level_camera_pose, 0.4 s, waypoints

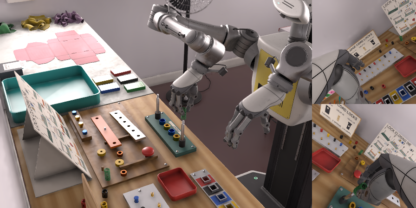R 101 706 1100, 0 100 0, -90 0 -44, 11, tips 16 35 134, 26 61 136, 7 64 135, -11 47 60. L 248 586 794, 0 100 0, 90 0 44, 104, tips 9 10 133, 25 -112 135, 7 -113 135, -11 -113 131. Base. Camera 882, 0 53 85, 100 0 0
R525677525500600500410500456011t500500500i500500500m500500500r500500500 L562646448500600500590500544104t500500500i500500500m500500500r500500500 B500500500

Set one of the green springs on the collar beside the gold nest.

R525678525498600498410497456000t499514496i498492497m500493497 L562646449
